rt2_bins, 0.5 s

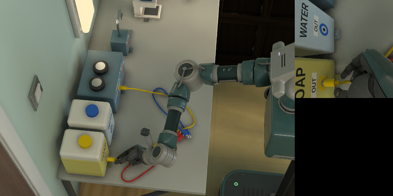R 621 98 48, 86 33 -38, 0 -77 -64, 10, tips 16 29 124, 15 65 125, 6 43 74, -10 40 66, -21 40 59. Base. Camera 333 853 1736, 11 -52 -85, -99 -14 -4

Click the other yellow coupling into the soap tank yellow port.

0 128 129 124 128 128 128 250 127 134 128 128 123 128 128 128 128 128 128 128 128 128 128 128 128 128
